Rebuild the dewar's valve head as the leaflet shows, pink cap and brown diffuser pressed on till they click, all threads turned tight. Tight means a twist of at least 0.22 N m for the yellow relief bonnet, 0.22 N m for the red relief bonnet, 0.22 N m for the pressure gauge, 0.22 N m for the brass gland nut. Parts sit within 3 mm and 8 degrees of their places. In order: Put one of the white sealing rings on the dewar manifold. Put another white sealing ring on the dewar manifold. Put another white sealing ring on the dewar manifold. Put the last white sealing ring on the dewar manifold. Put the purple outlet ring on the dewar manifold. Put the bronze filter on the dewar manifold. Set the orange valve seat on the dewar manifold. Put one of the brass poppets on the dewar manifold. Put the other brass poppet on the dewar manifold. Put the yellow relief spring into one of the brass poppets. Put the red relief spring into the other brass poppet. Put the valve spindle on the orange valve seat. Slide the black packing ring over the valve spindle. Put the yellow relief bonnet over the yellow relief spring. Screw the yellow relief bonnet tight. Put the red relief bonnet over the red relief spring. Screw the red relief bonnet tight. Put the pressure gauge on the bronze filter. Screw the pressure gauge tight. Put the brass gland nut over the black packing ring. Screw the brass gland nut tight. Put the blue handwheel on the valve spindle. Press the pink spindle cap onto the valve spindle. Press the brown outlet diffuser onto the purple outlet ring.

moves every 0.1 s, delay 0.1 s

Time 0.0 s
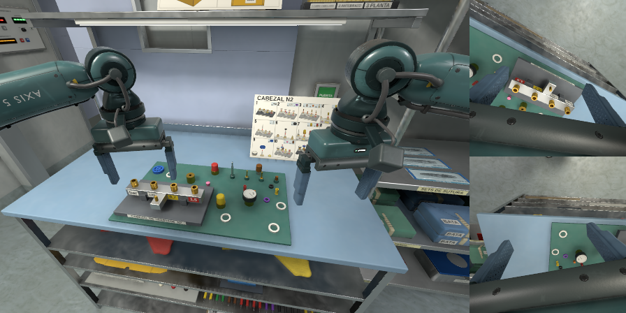C534 R542568315500600500401500488110e610523288 L450569333501600500401501489110e393529286 E493533

hold
R500497500 L500497500
R500490500e500491500 L500490500e500491500
R500482500e500482500 L500482500e500482500
R500478500e500477500 L500478500e500477500
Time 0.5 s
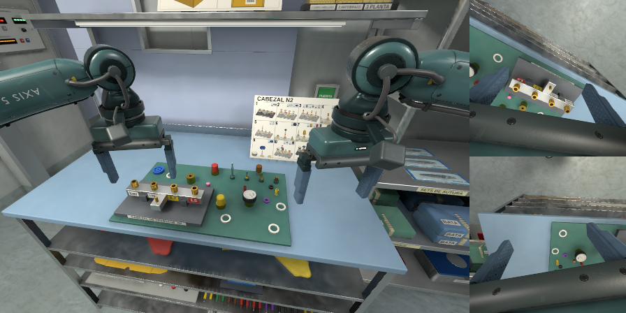C534 R542567315500600500401500488110e610524288 L450569333501600500401501489110e393530286 E493533

R500480500e500479500 L500480500e500479500
R500485500e500484500 L500485500e500484500
Re500492500
hold
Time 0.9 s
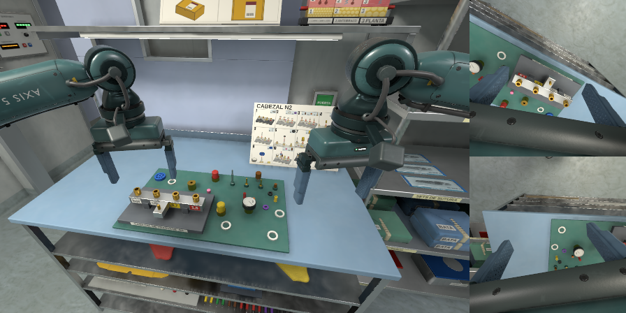C534 R542568315500600500401500488110e610524288 L450569333501600500401501489110e393529286 E493533

hold
hold
hold
B501500497
B504501488
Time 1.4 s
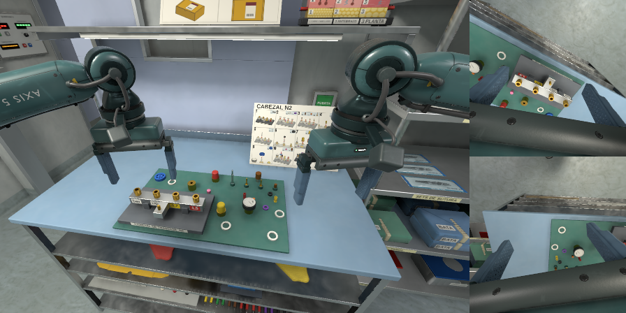C534 R542568315500600500401500488110e610523288 L450569333501600500401501489110e393529286 E493533

B509502475
B514503463
B518503452
B522504442
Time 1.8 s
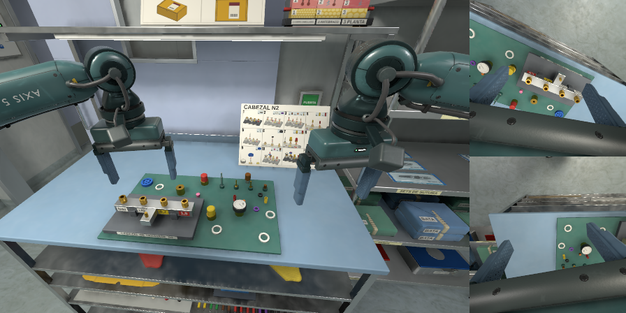C534 R542568315500600500401500488110e610523289 L450569333501600501401501489110e392529283 E493533

B525504433
B527504427
B528504423
B529505421
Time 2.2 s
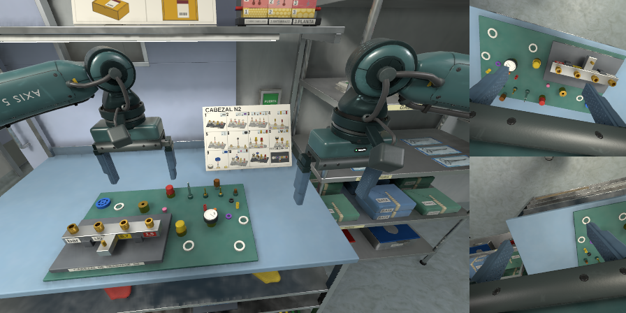C534 R542568315500600500401500488110e609523290 L450569333501600500401501489110e392529281 E493533

B529505420
B529504422
B528504424
B526504430
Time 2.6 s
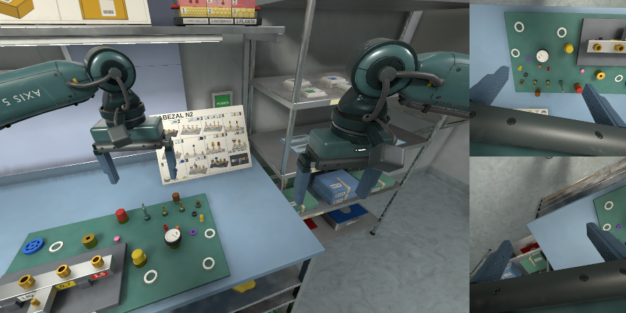C534 R542568315500600500401500488110e609523290 L450569333501600500401501489110e392529281 E493533

B523504438
B519503447
B515503457
B511502469
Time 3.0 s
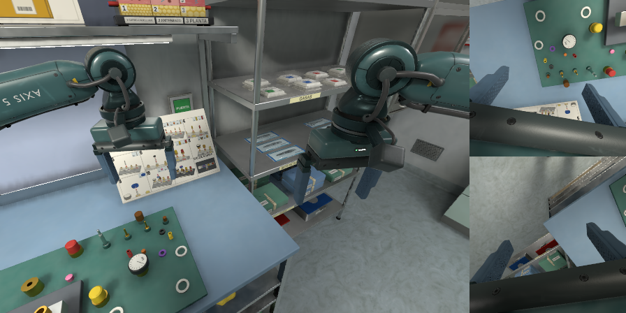C534 R542568315500600500401500488110e610523289 L450569333500600500401500489110e392529283 E493533

B507502482
hold
hold
hold
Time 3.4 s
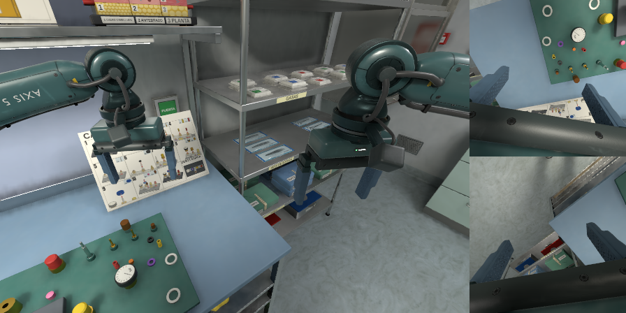C534 R542568315500600500401500488110e611523288 L450569333500600500401500489110e393529286 E493533

hold
hold
hold
hold
hold
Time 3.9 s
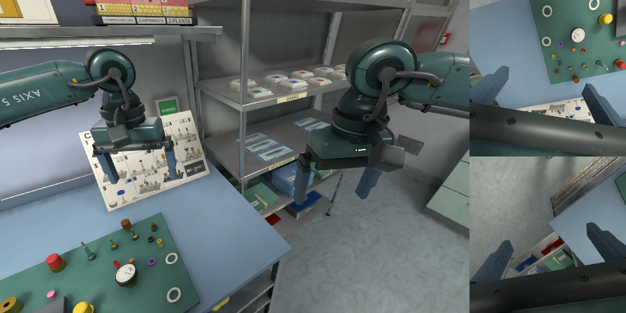C534 R542568315500600500401500488110e611523288 L450569333501600500401501489110e393529286 E493533

E511503
E536508
E570516
E603523
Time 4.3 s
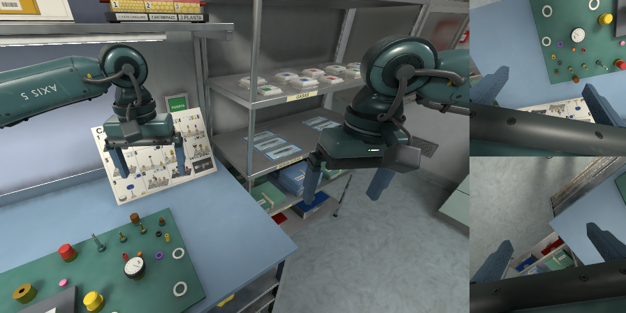C535 R548568312500600500400500496110e615523280 L458569336501600500400501496110e398528293 E497534

E627529
E637532
E633531
E614526
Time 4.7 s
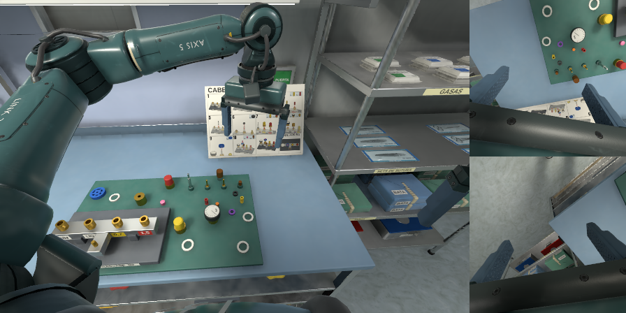C541 R583565277500600500411500546110e625520216 L516566343501600500411501546110e443526335 E527541

E581519
hold
hold
hold
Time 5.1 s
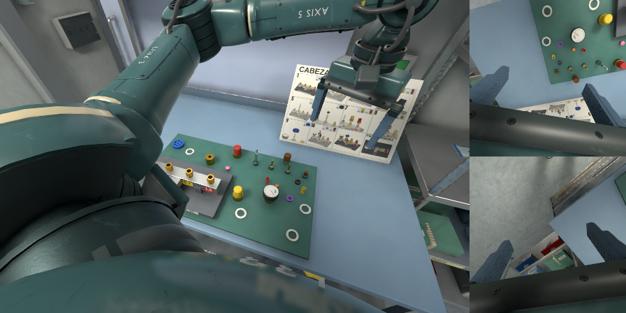C546 R594563247500600500431500573110e614519175 L554564330501600500431501573110e482524348 E546546

hold
hold
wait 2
L500507500500492500460
L500516499500483500460
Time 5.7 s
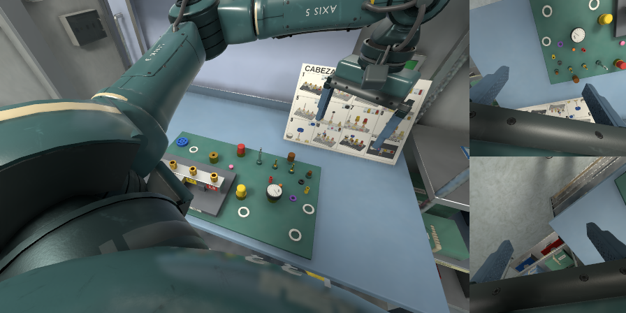C546 R595563245500600500432500574110e613519174 L555564330501600500432501574110e483524348 E547546

L499530498500473500460
L499540498500465500460
L499549498500461500460
L499550498500461500467
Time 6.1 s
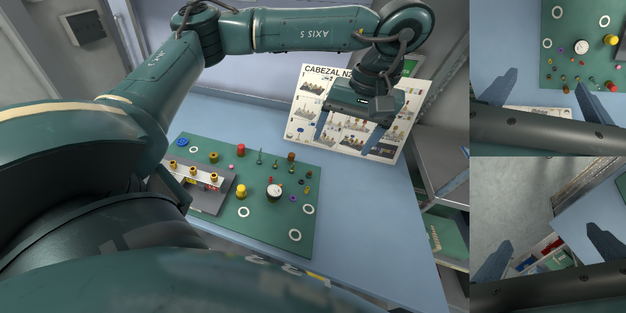C546 R595563245500600500432500574110e613519174 L555576329500600500411500545082e483528349 E547546

L498552497500461500500
L499552497501461500500e501520501
L499552497501461500500e504519499
L499551497500460500500
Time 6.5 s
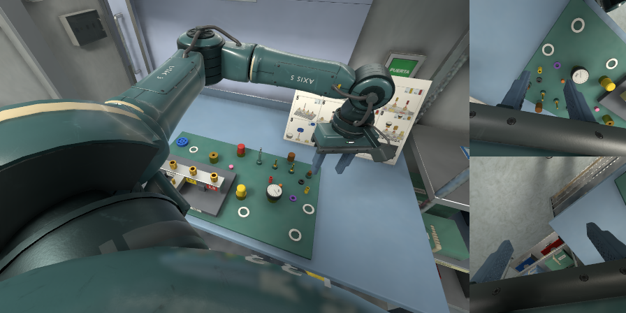C546 R595563245500600500432500574110e613519174 L554598328500600500401500490049e483538350 E547546

L499551497500460499500
L499549497500462499500
L499543497500469500500
L499535498500477500500
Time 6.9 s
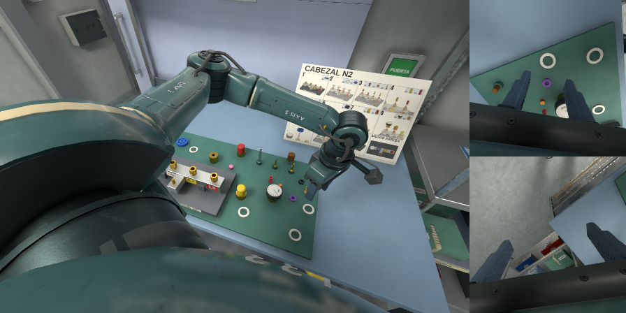C546 R595563245500600500432500574110e613519174 L554619327500600500422500438049e485547349 E547546

L500525499501488500500
L499517500
L500508500500499500500
hold
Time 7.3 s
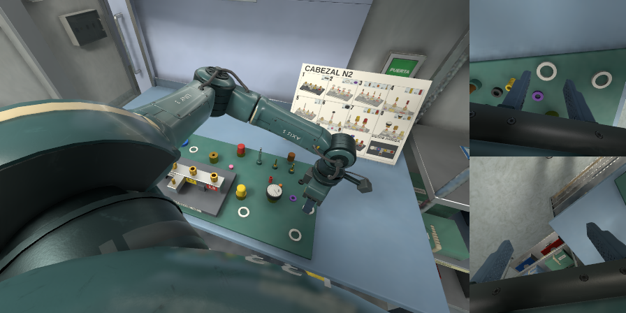C546 R595563245500600500432500574110e613519174 L554630326500600500437500423049e486553348 E547546

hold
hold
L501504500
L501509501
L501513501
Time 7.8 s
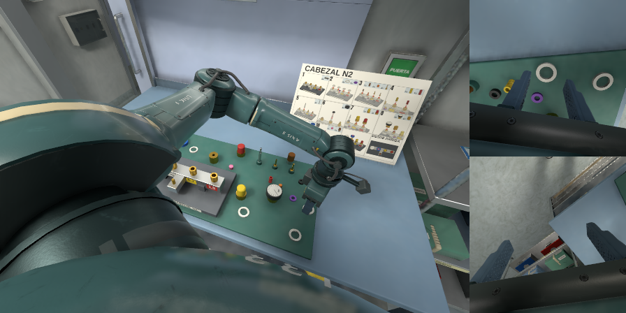C546 R595563245500600500432500574110e613519174 L554631326500600500437500422049e486554348 E547546

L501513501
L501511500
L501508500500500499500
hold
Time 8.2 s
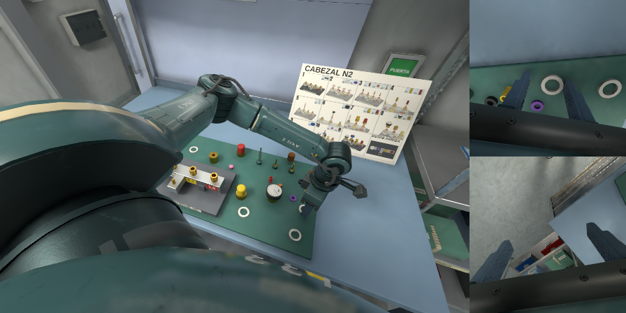C546 R595563245500600500432500574110e613519174 L555637327499600500437500422049e487557347 E547546

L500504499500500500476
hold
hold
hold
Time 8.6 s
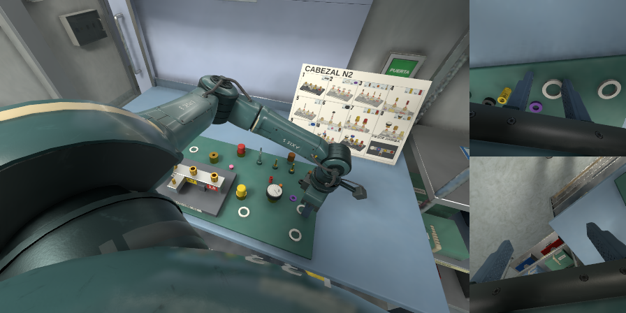C546 R595563246500600500432500574110e613519174 L555637326499600500437499422037e488557347 E547546

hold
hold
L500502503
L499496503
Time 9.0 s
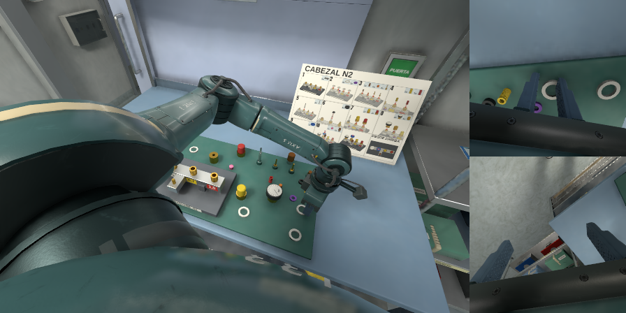C546 R595563245500600500432500574110e613519174 L555637326499600499437499422026e488557347 E547546

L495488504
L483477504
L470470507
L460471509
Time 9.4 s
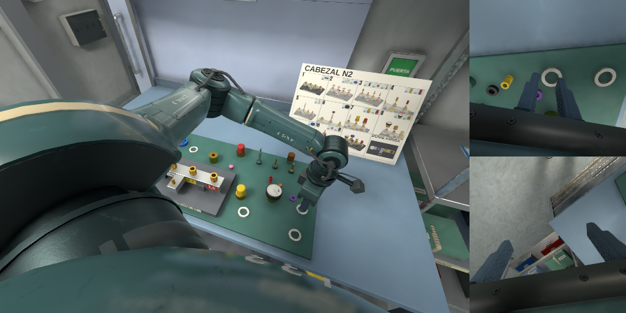C546 R595563245500600500432500574110e613519174 L550630328500600500437500422026e483554348 E547546

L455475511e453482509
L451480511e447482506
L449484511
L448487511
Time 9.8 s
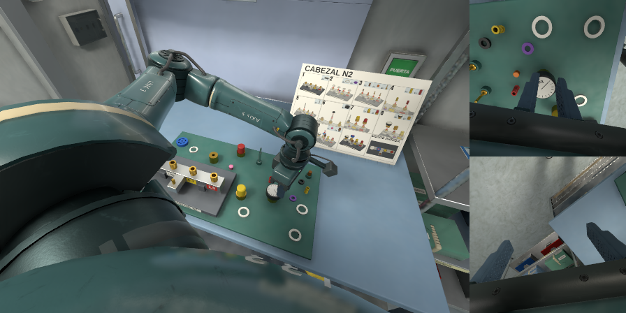C546 R595563245500600500432500574110e613519174 L531621332501600500437501422026e464547352 E547546

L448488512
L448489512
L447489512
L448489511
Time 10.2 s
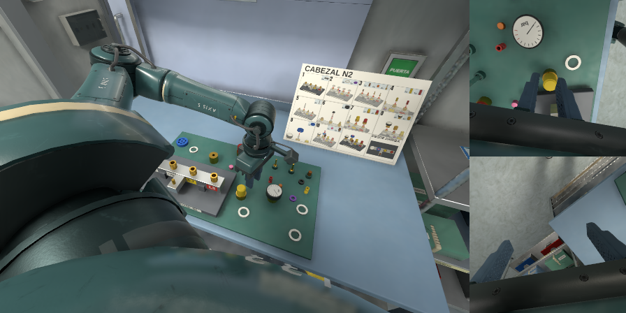C546 R595563245500600500432500574110e613519174 L509616337500600500437501422026e440543349 E547546

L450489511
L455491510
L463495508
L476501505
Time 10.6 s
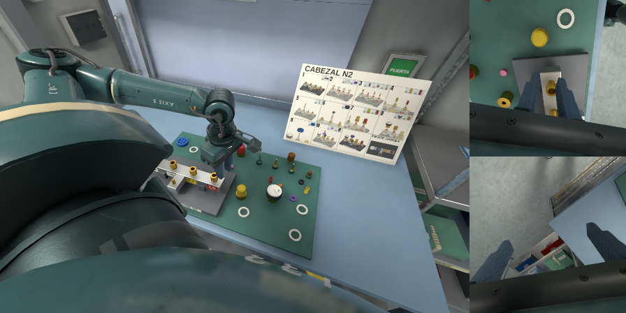C546 R595563245500600500432500574110e613519174 L489611341501600500437501422026e417541338 E547546

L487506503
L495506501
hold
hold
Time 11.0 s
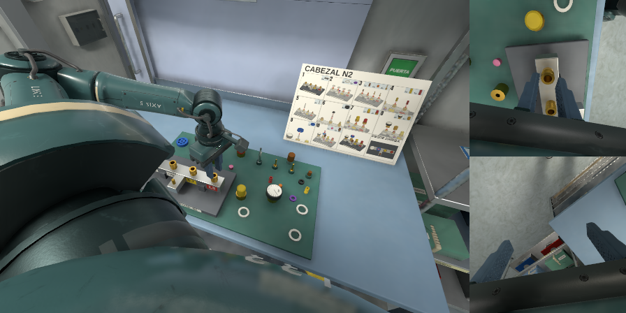C546 R595563245500600500432500574110e613519174 L484613343500600500437500422026e411541333 E547546

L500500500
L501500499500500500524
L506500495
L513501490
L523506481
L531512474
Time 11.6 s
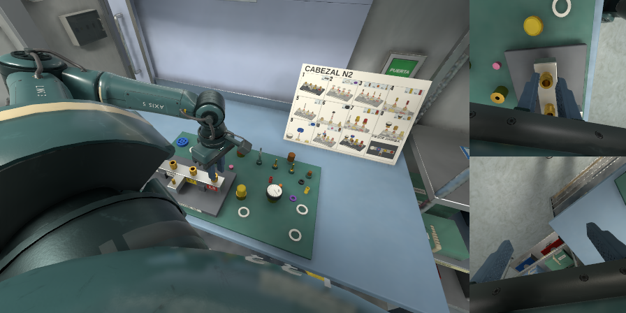C546 R595563245500600500432500574110e613519174 L486613340500600500437500423026e414541335 E547546

L535519471
L534525471e546510525
L527528477e542510519
L519527484e532511512
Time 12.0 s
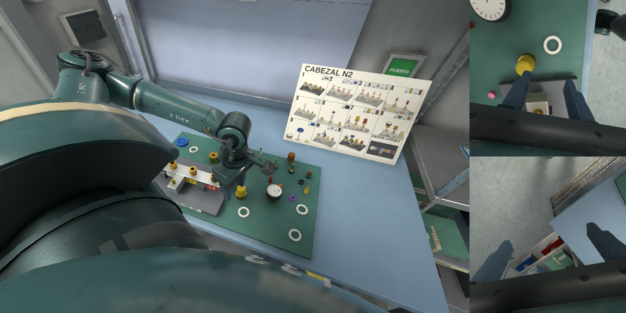C546 R595563245500600500432500574110e613519174 L500621329500600500437500422050e430544345 E547546

L509523491e520508506
L504517496e509506503
L501508499499501499500
hold
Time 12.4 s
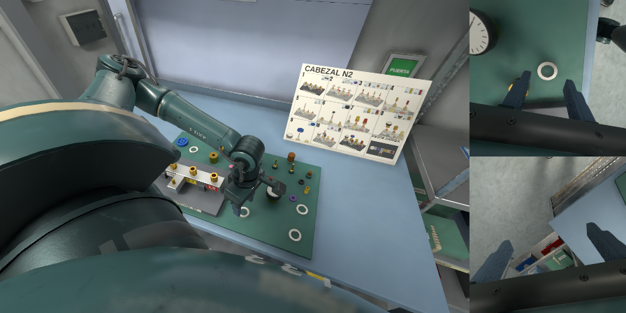C546 R595563245500600500432500574110e613519174 L505630324500600500437500422050e440548349 E547546

L500499500500500500500
hold
hold
L500505501
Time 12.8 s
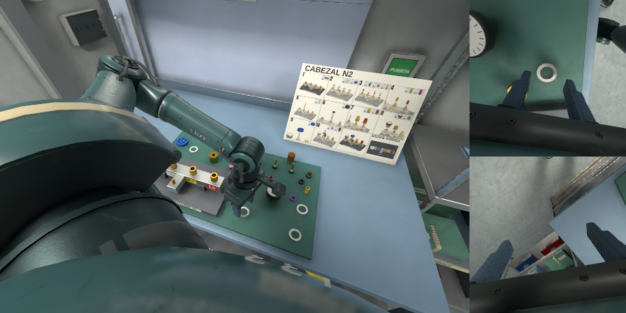C546 R595563245500600500432500574110e613518174 L505631324500600500437500423050e440548349 E547546

L500510501
L501514500
L501515499
L500512500
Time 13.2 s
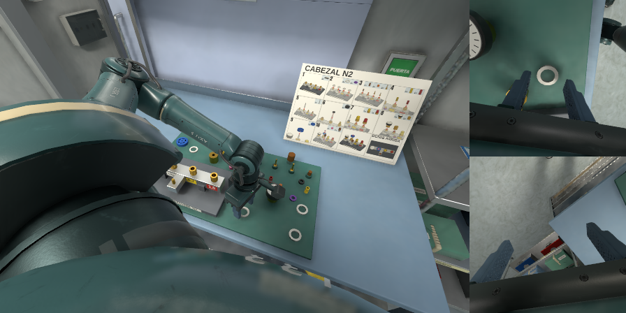C546 R595563245500600500432500574110e613518174 L505634324500600500437500423050e441549349 E547546

L499508500
L500504500
hold
hold
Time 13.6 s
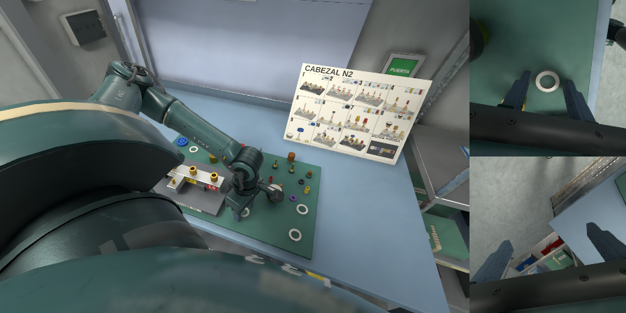C546 R595563245500600500432500574110e613518174 L505638324500600500437500423050e442551349 E547546

L500500500500500500476
hold
hold
hold
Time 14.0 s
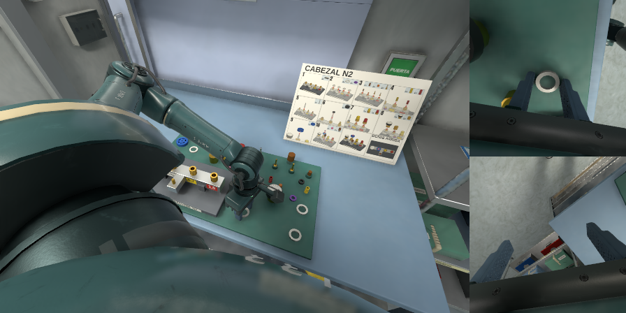C546 R595563245500600500432500574110e613518174 L505638324500600500437500423034e442551349 E547546

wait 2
L500499500
L500493500500500500490
L499484501
L496472504
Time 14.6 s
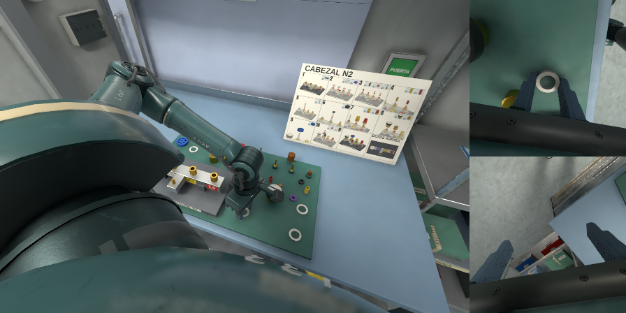C546 R595563245500600500432500574110e613518174 L505637324500600500437500423032e442551349 E547546

L491462508
L483460515
L476463521
L470469526
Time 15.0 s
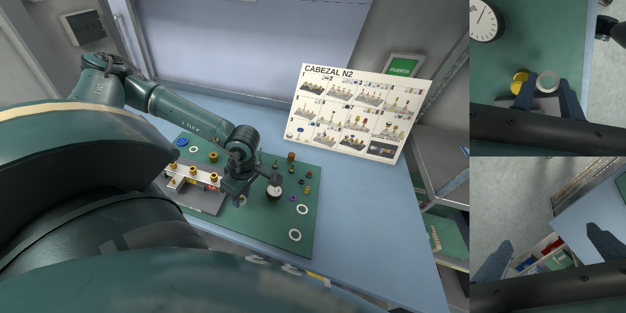C546 R595563245500600500432500574110e613518174 L501623328500600500437500423032e432545346 E547546

L467475527
L470483525
L475491521
L483500514
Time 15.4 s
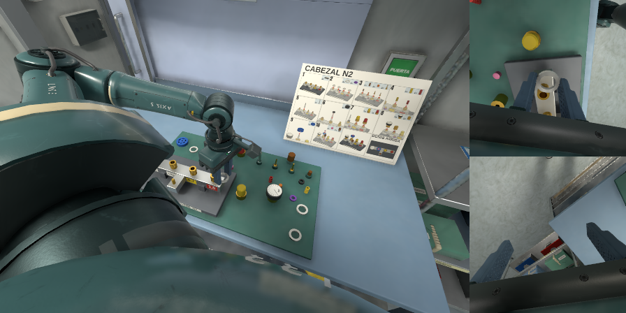C546 R595563245500600500432500574110e613519174 L489612338501600500437500423032e415541337 E547546

L491507508
hold
L499503501
hold
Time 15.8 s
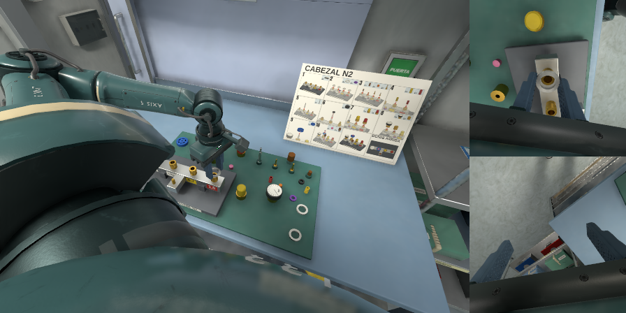C546 R595563245500600500432500574110e613519174 L484613343500600500437500423032e412541334 E547546

hold
L500503500
L500505500
L499506501
L498505501
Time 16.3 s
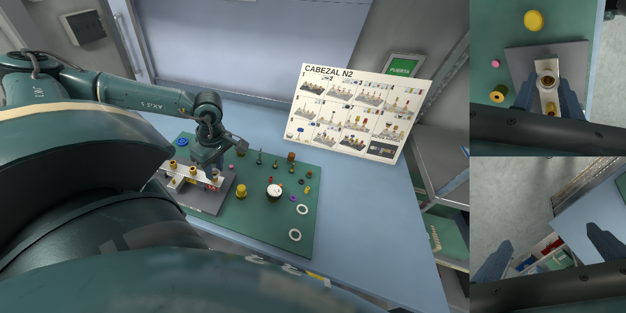C546 R595563245500600500432500574110e613518174 L484614343500600500437500423032e412541334 E547546

L498505501
L498504500
hold
L500501500
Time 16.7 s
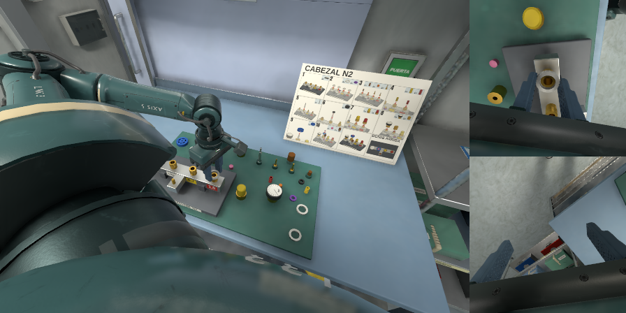C546 R595563245500600500432500574110e613518174 L483616343500600500437500423032e412541334 E547546

hold
hold
L500505500
L500510500
L500512500
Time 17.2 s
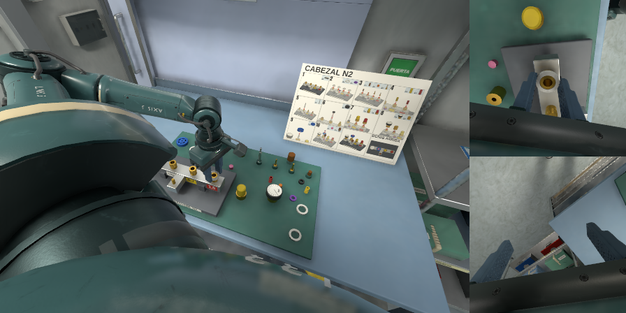C546 R595563245500600500432500574110e613518174 L483618343500600500437500423032e412541334 E547546

L500510500500500500511
hold
L500502500
hold
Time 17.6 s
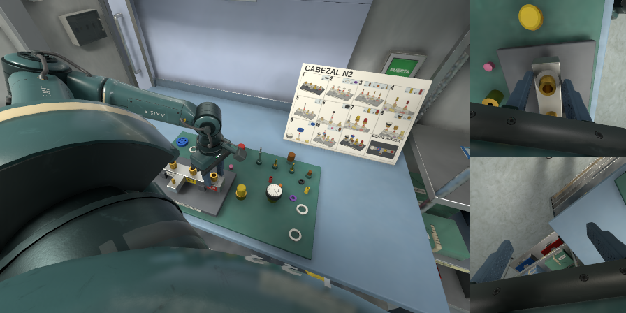C546 R595563245500600500432500574110e613518174 L483621343500600500437500423043e413541335 E547546

L500499500
L500491500
L500483501500500500506
L497479507
L492479515
